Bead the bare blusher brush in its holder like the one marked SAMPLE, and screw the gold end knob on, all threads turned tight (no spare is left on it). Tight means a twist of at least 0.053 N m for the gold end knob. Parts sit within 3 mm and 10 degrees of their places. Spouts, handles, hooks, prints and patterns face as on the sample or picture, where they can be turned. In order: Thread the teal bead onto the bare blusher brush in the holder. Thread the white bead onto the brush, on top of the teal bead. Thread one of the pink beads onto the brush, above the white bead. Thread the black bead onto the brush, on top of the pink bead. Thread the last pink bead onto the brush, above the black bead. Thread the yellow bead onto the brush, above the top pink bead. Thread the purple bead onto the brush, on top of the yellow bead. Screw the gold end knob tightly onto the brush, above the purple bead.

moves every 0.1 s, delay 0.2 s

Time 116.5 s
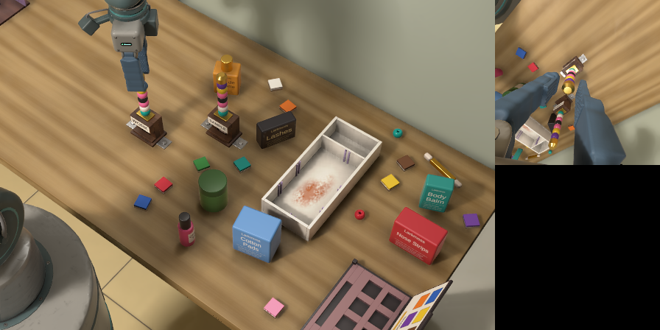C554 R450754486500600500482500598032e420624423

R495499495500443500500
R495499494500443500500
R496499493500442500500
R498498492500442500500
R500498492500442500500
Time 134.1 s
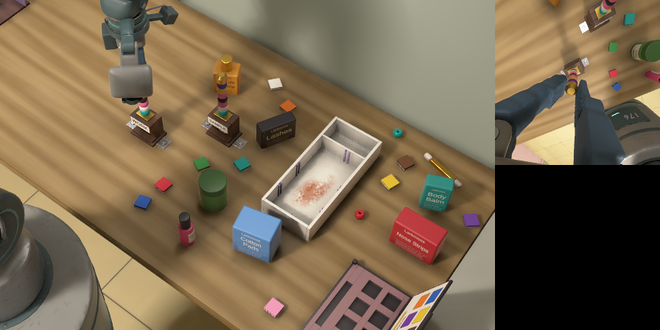C554 R450755480501600500493500400020e419623420

R495499502501559501504
R496499503501558500500
R497499503501558500500
R498499504501558501500
R499499504501559500500
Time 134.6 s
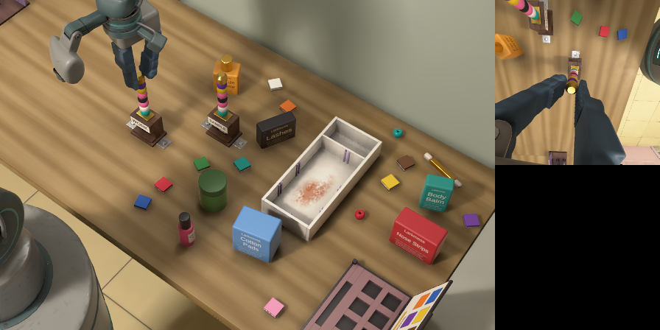C554 R448755481500600499411500454020e418623421

R500499503501559500500
R500499503501559500500
R501499503501559500500
R503499503500559500500
R503499502500558500500
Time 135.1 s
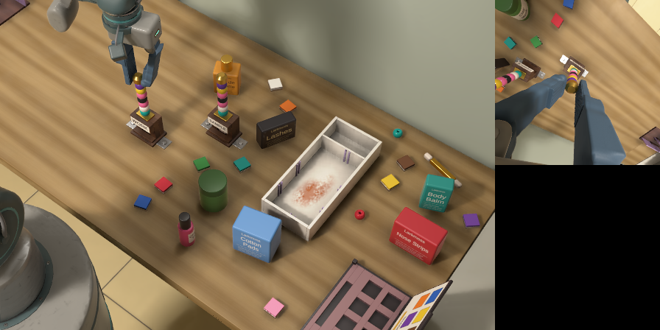C554 R448755484499600500415499553020e419624422

R503499501500558500500
R504499500500558500500
R504499499500559500500
R505499498500559500500
R505499498500559500500
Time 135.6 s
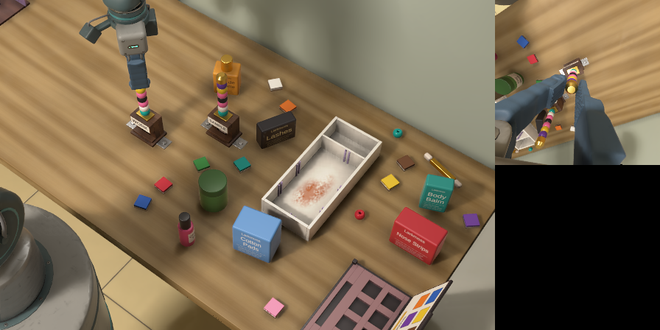C554 R450755485499600500502500600020e420624423

R505499497500559500500
R504499496500558500500
R502499495499558500500
R502499495499559500500
R501499494500559500500
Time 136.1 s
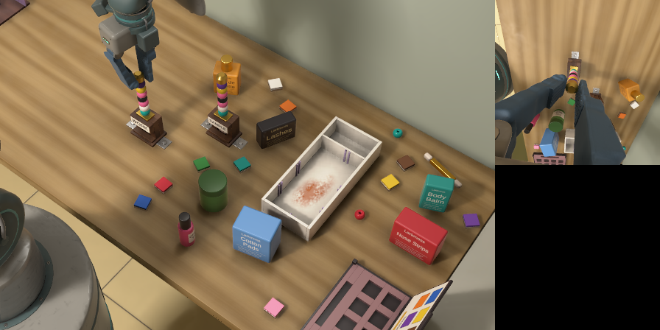C554 R452755484499600500587500549020e421624422

R500499495500555500500
R499499496500535500500
R500499499500515500500
hold
hold
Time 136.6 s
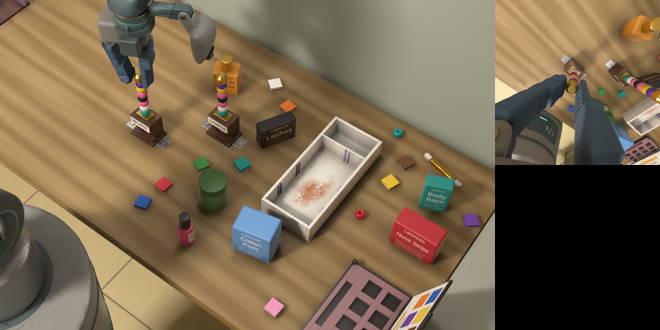C554 R453755482500600500598500479020e421624421

R500499499500500500526
hold
hold
hold
hold
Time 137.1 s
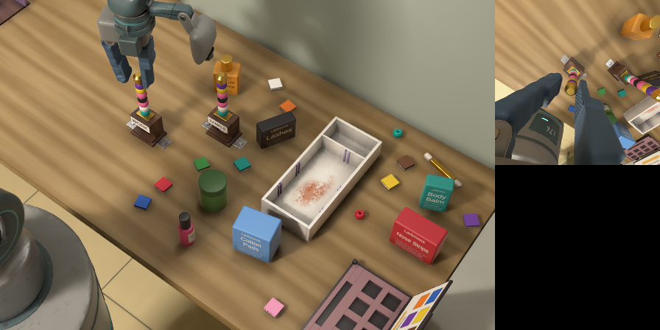C554 R453755482500600500598500478046e421624421

hold
R499498499
R501495499
R503490498
R503482498
R501474498
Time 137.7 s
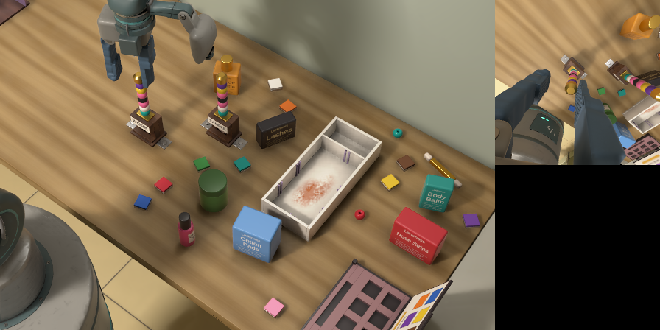C554 R453753482500600500598500478046e420623420

R500469499
R500468499
R500469499
R500471498
R500477499
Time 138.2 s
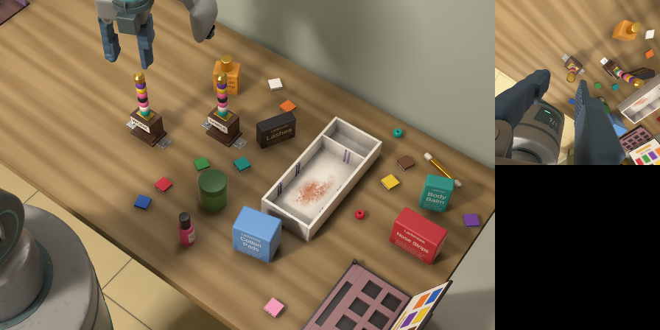C554 R454739482500600500598500478046e416620413

R499485499
hold
R500497499
hold
hold
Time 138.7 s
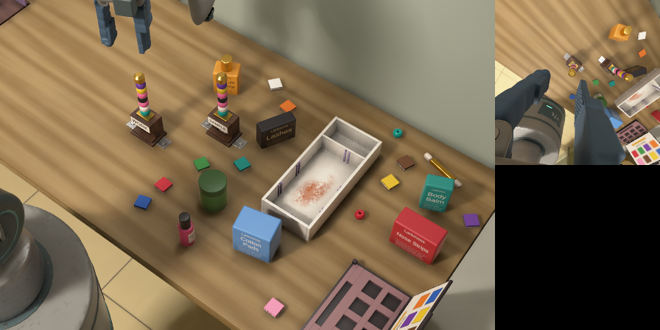C554 R454732482500600500598500478046e415619410

hold
hold
hold
hold
hold
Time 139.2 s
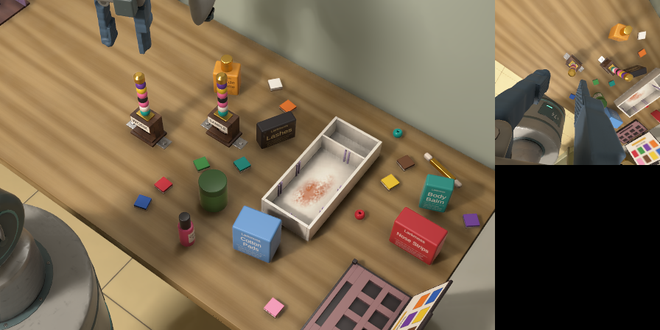C554 R454732482500600500598500478046e415619410

hold
hold
hold
hold
hold
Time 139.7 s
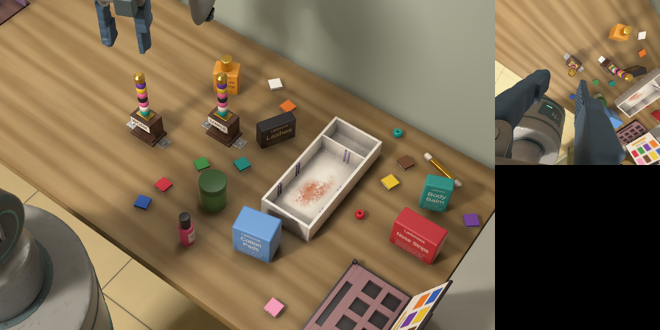C554 R454732482500600500598500478046e415619410

done
